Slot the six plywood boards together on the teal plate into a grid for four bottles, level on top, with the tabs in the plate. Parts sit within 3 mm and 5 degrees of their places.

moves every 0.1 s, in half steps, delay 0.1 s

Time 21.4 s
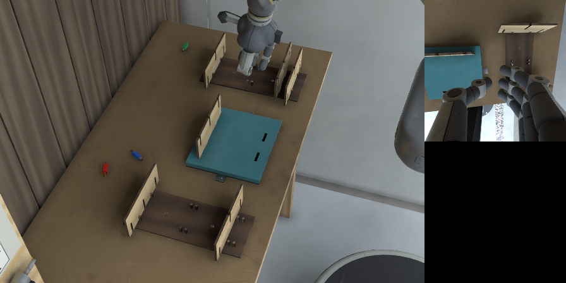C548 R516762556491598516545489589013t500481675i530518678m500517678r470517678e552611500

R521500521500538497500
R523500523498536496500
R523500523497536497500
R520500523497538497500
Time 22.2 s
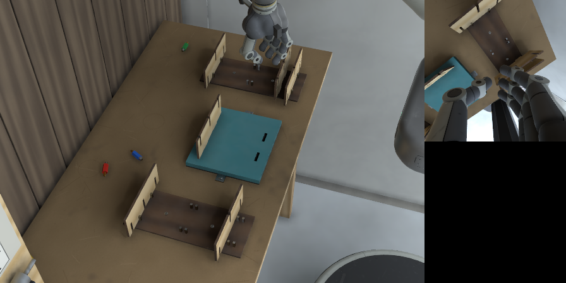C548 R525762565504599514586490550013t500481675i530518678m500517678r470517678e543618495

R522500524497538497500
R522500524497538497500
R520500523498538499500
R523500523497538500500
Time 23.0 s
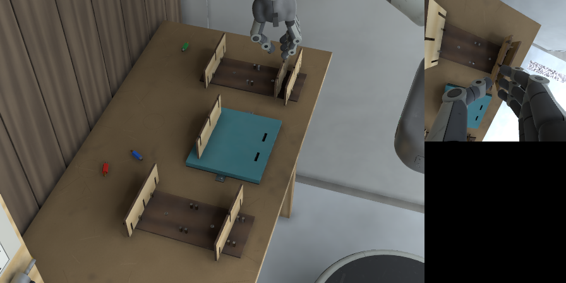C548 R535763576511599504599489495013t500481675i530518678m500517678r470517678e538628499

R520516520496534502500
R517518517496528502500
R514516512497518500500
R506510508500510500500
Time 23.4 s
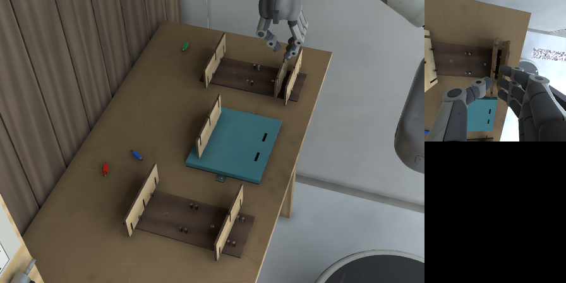C548 R539766579511599499596489474013t500481675i530518678m500517678r470517678e538634505

hold
hold
R501502498
R501518498500502500500
R501536498
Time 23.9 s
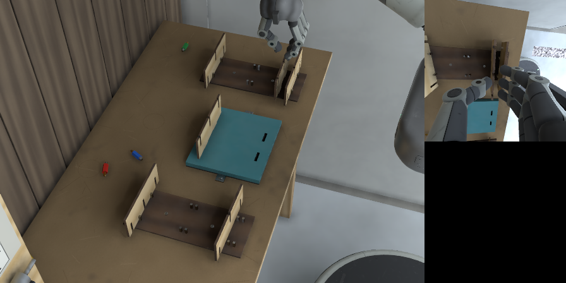C548 R540768580511599498595489470013t500481675i530518678m500517678r470517678e538635506

R503548500
R502550501t500503501i500496500m500495500r500496500
R500542500t500504501i500495500r500495500
R500534500t500504500m500494500
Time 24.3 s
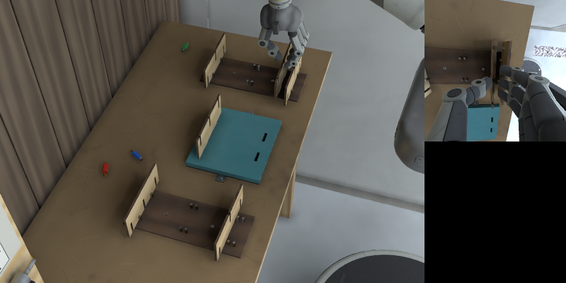C548 R540777580511599498594489469012t500481676i530517678m500517678r470517678e537642509

R500518500t500505500i500495500m500494500r500495500
Rt500506500i500495500m500494500r500495500
Rt500501500i500495500m500499500r500495500
Rt500502499i500499500m500498499r500499500
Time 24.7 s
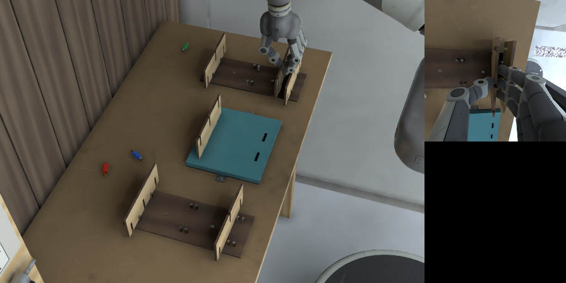C548 R540782580511599498594489469003t500485676i530512678m500511679r470512678e536645510

Rt500511495i500495498m500493497r500495498
Rt500521489i500491495m500488495r500491495
R500496500t500527485i500487493m500485493r500487493
R500476497t500526486
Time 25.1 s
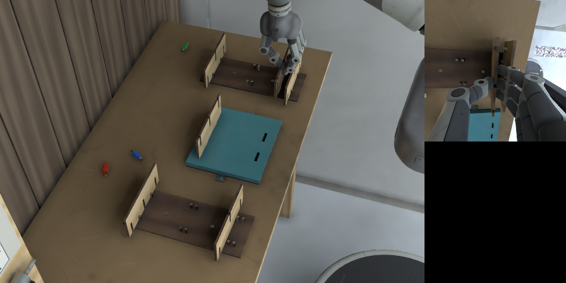C548 R540782580511599498594489469001t500486676i530511678m500510679r470510678e536645510

R496452489i500487494
R492432467
R486426443
R476444418
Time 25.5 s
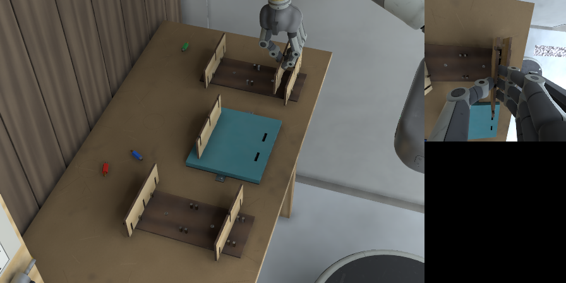C548 R539775578511599498594489469000t500487675i530510678m500509678r470510677e537637505

R472470404500502500500e495450427
R470488397e493462425
R468498393e492474424
R470502392e492480424
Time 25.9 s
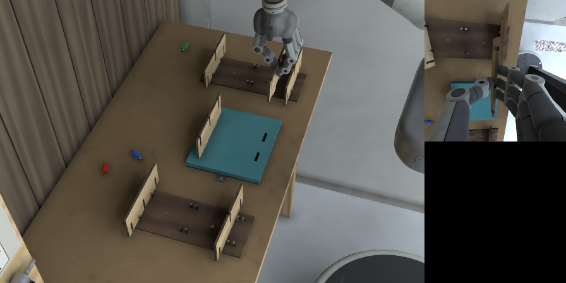C548 R533764557510600499594490468000t500487675i530510678m500509678r470510677e536625489

R468504393e495484427
R471512396498502499500e495492429
R472524398e493500435
R474538408
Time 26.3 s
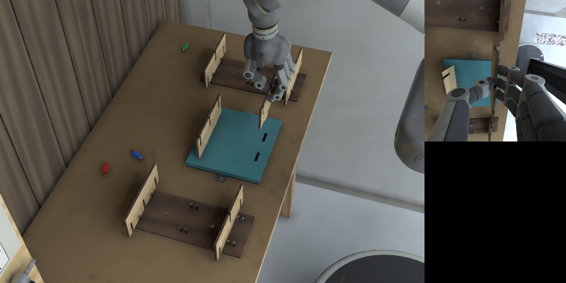C548 R527766533510599499594490467000t500487675i530510678m500509678r470510677e535622472

R476546421
R485540447
R492530469
R496516486
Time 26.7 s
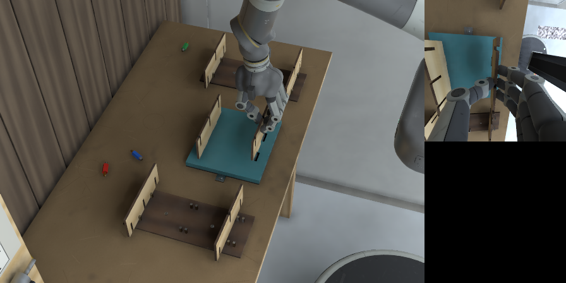C548 R522774516511599498594489467000t500487675i530510678m500509678r470510677e532625462

hold
hold
hold
hold
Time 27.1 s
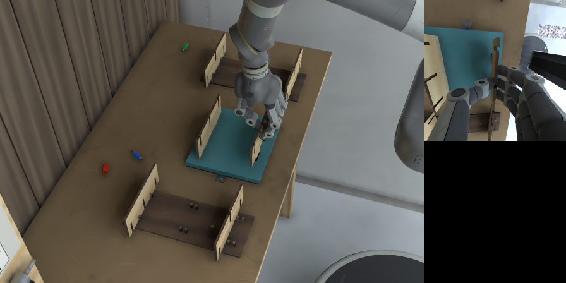C548 R521776514511599498594489467000t500487675i530510678m500509678r470510677e531627462

hold
R500500500
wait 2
R500502500
R500508500
R499510502
R499510502498498499500
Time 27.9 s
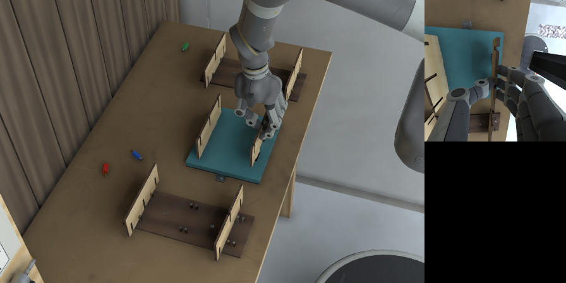C548 R521777514511599498594489467000t500487675i530510678m500509678r470510677e531627462

R500508500
R500508500500500500500
R500508500
R500508500
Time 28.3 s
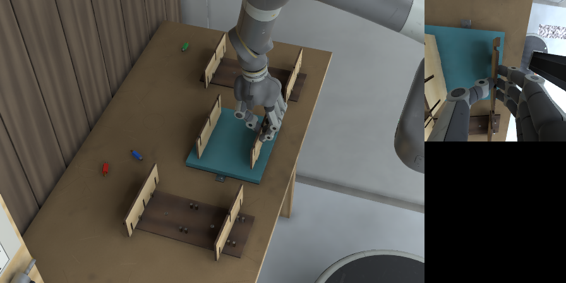C548 R521779515511599498594488468000t500487675i530510678m500509678r470510677e530629463

R500510500
R500510500
R500510500
R500510500
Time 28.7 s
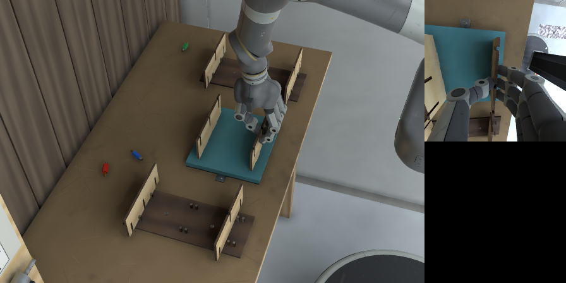C548 R521781515511599498594489468000t500487675i530510677m500509678r470510677e529630463

hold
R501504498
R501506498
R500506500
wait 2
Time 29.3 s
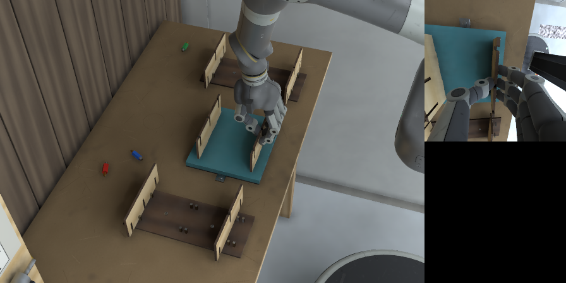C548 R521782515511599498594489468000t500487675i530510677m500509678r470510677e529631464

R500502500t500517492i500491496m500490496r500492497
R500500500t500504498i500498499m500498499r500498499
Rt500499500i500501500m500501500r500501500
R501500498t500498500i500502500m500502500r500502500
Rt500497500i500503500m500503500r500503500
R500500500t500495500i500505500m500507500r500505500
Rt500490500i500509500m500510500r500509500
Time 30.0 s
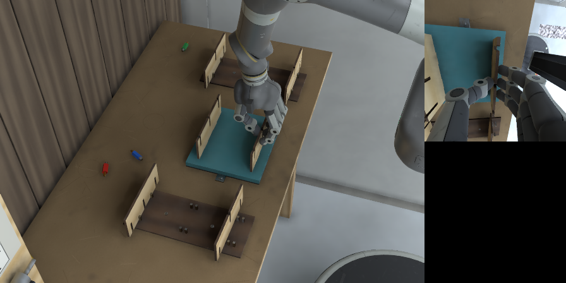C548 R521782515511599498594489468004t500485676i530512678m500512678r470512678e529631464

R500484503t500492500
R503460505t500495500m500505500
R510438519504500498500
R518424540507500498500
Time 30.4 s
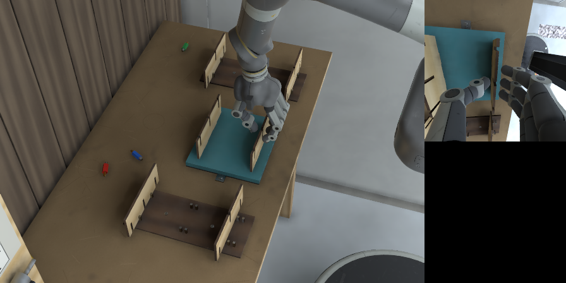C548 R521778515511599498594489468021t500477676i530521678m500521678r470520678e530628463

R527432563508500497500
R534450583511500496500m500499500
R539470595512500495500t500502500i500499500
R542486598514500493500t500507498i500497499m500496499r500497499
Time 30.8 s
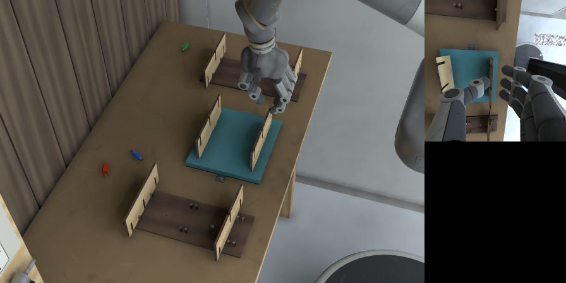C548 R527764528513599504594489467022t500476676i530522678m500521678r470521678e535620463

R544498599515500495500t500503499i500499500m500498499r500499500
R542502601515500495500t500507498i500496499m500496499r500496499
R542506601515502495500t500500501i500500501m500499500r500501500
R541514599517500496500t500504499i500498500m500498500r500499500
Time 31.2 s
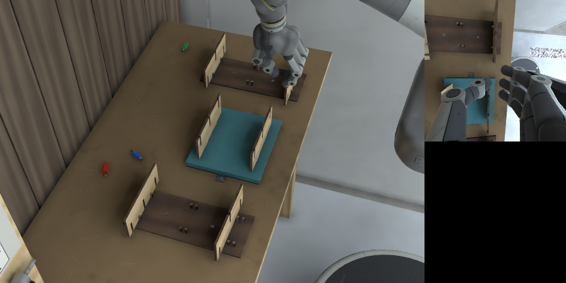C548 R535762547516598513593489466015t500480675i530520677m500519677r470520677e533624471

R539528589514500496500t500496502i500501501m500502501r500501501
R535540581513500498500e491542559
R526542562510500498500e494538550
R516534540507500498500e495530533
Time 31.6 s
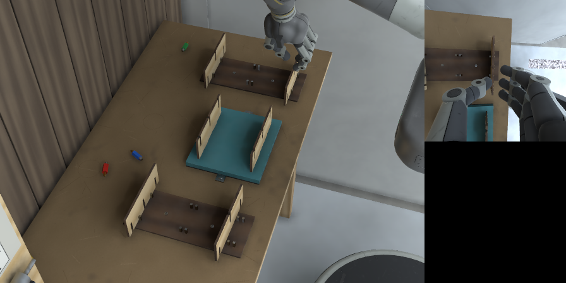C548 R545768571520595524593490464015t500480675i530519678m500518678r470520678e530633484

R506522518t500499500
R502510504503500500500
hold
hold
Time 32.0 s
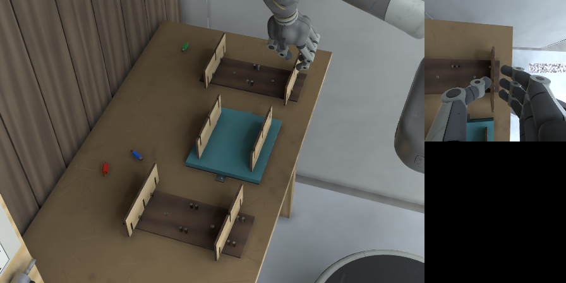C548 R547773576521594526593489464018t500478676i530520678m500519678r470520678e530638488

hold
hold
R500516500
R500536500
R500546500
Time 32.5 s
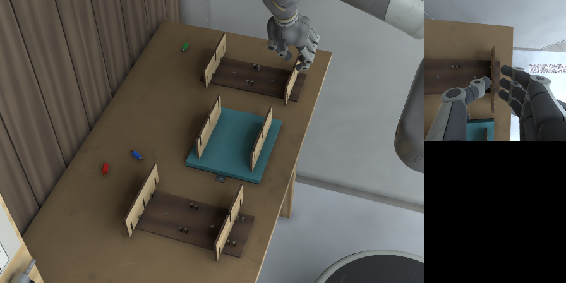C548 R547773576521594527593490464018t500478676i530520678m500519678r470520678e529639489

R500548500t500504500i500495500m500496500r500496500
R500540500t500505500m500495500r500495500
R498532499t500505500i500495500m500495500
R500518500t500505500i500494500m500495500r500495500
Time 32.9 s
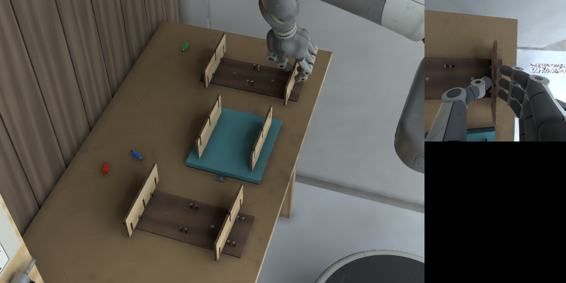C548 R547784576521594527593489464013t500480676i530517678m500517678r470517678e528646492

Rt500505500i500495500m500495500r500495500
Rt500505500i500494500m500495500r500495500
Rt500505500i500494500m500495500r500495500
Rt500501499i500499499m500499499r500499499
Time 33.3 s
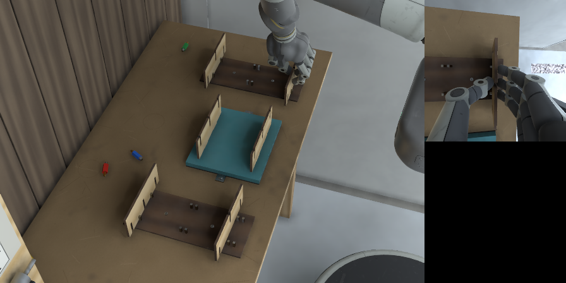C548 R547787576521594527593490464004t500485676i530512679m500512678r470513678e528647493

Rt500511495i500495497m500495497r500495497
R500496500t500520489i500490494m500490495r500490495
R498474499t500526485i500486493m500487494r500487494
R498448496500498500500t500525487
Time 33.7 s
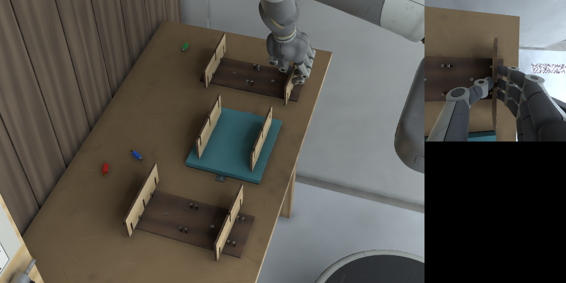C548 R547786576521594527593490464001t500486676i530510678m500510678r470511677e528647493

R493422486500492500500i500487495
R484408478500484500500
R476420466500474500500
R469442457500466500500
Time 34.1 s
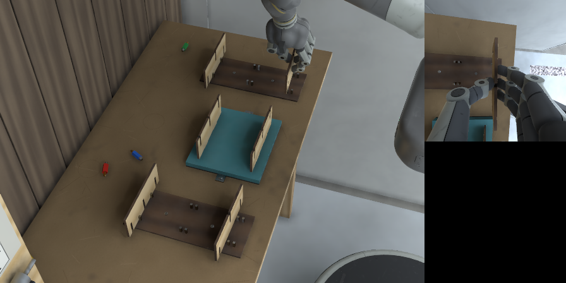C548 R545771574519594528595490470000t500487675i530510678m500510677r470511677e530634486

R467468453500462497500
R465486451500462497500
R466496454500462500500
R464500453500462500500
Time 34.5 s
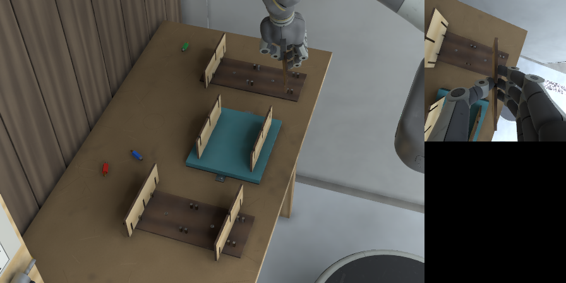C548 R538762564511594533599489497000t500487675i530510678m500510677r470511677e536621479

R467500453500462500500
R465500451499462502500
R466500454499462502500
R467500456500462500500
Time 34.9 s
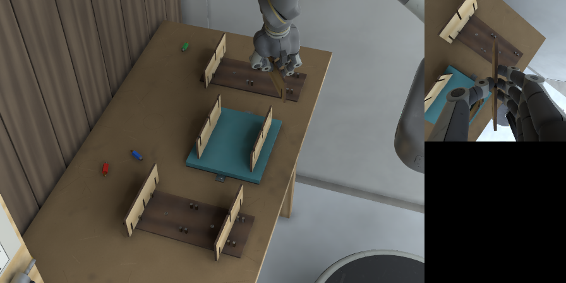C548 R531762555502594535597489523000t500487675i530510678m500510677r470511677e542613479

R466500454500462500500
R464498453500464500500
R464498453499462502500
R467500453499462502500
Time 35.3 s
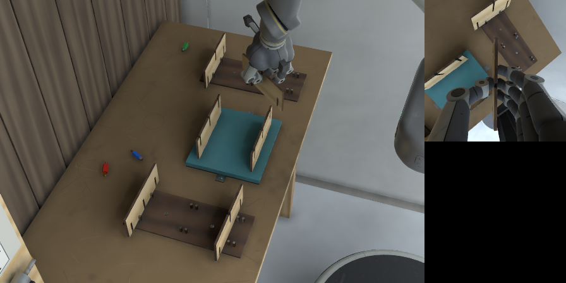C548 R522762543491594534584489553000t500487675i530510678m500510677r470511677e546608481

R467500456500462500500
R464500453498462499500
R464500453497462500500
R467502456499464502500
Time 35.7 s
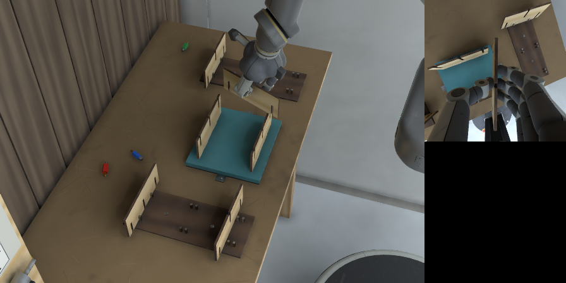C548 R514762533482594530565489575000t500487675i530510678m500510677r470511677e550606484

R470502458499464502500
R469504460500466500500
R475506471500476500500i500486494r500488495
R486510480499486502500
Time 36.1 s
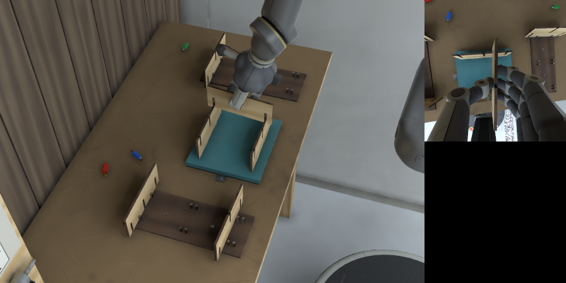C548 R507763523475594524543489590000t500487675i530510678m500510677r470511677e551605487

R494506492499492502500
R500502497
hold
hold
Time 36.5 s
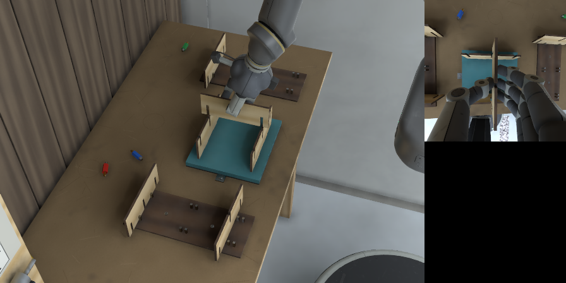C548 R505764520473594521536490593000t500487675i530510678m500510677r470511677e551606489

hold
hold
hold
R500500500
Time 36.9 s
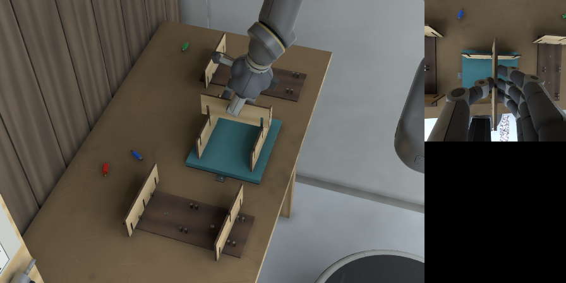C548 R505764520473594521536490593000t500487675i530510678m500510677r470511677e551606489

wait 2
R500506500
R498512499497500500500
R498516499
R500520503
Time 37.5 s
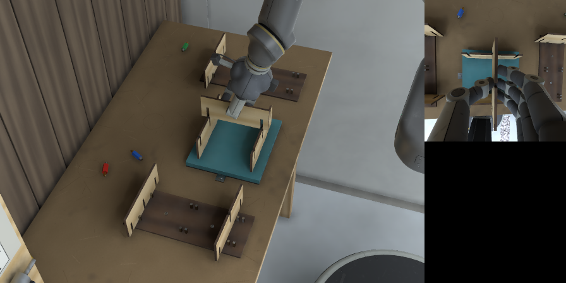C548 R504766520473594520536491593000t500487675i530510678m500510677r470511677e551607491

R500524500
R501526498
R500524500
R501522498e484518500
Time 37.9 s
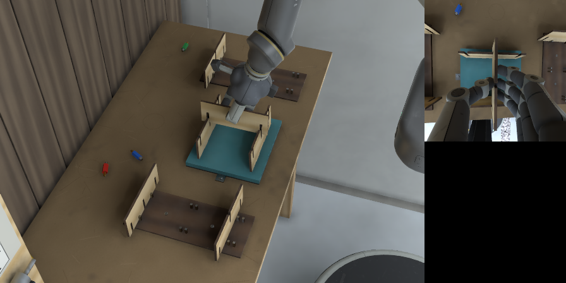C548 R504771520472594520536491593000t500487675i530510678m500510677r470510677e548611493

R503520500e484516497
R500518500e489516504
R500516500e492514506
R502516501e492514506
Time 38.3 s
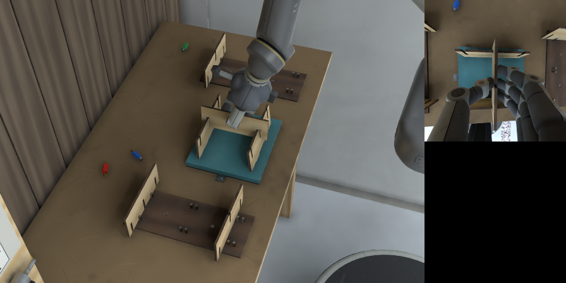C548 R504775520472594520536491593000t500487675i530510678m500510677r470510677e546614494

R503520500e489518509
R501526498t500523488i500485493e488522511
R503532500e487526512
R504532498t500523488i500486494m500487495e488528514
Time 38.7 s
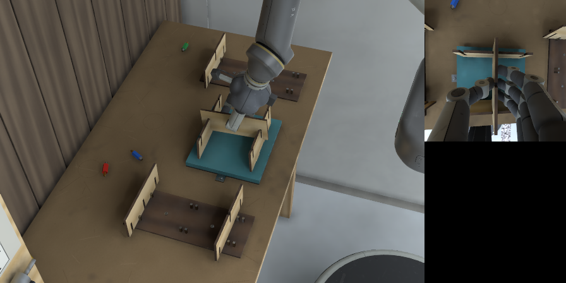C548 R504778520472594520536491593000t500488675i530510678m500510677r470510677e544617495

R505532497e487528512
R507538498e485530514
R507532498e488526511
R511530496e489524512
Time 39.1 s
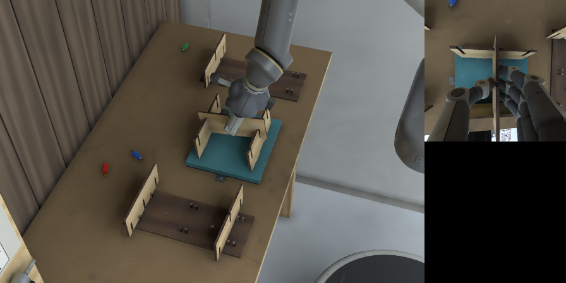C548 R503781521471594521536491593000t500489674i530511678m500510678r470511677e542620497

R506524500e491520511
Re496508505
hold
R499504502
hold
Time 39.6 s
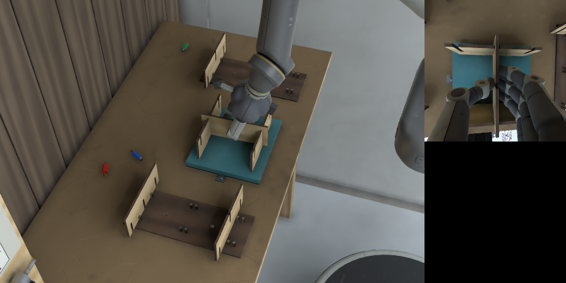C548 R505785520472594520537491593000t500489674i530511678m500511678r470512678e541623498

hold
R502504501500500500500
R502502501502500504500
R503504500502500504500
R502506501
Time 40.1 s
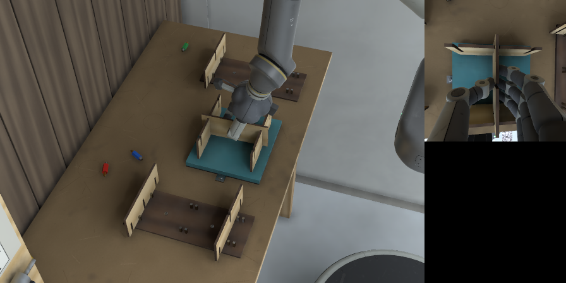C548 R505785520470593521537491592000t500489674i530511678m500511678r470512678e541623499

R500508500
R499512502i500486494r500486494
R499514502
R500512500
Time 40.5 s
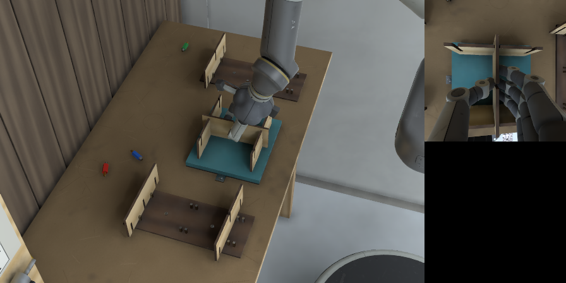C548 R505786520469593522537491592000t500489674i530511678m500511678r470512678e541625500

R499510502
R499514502
R499516502
R499518502
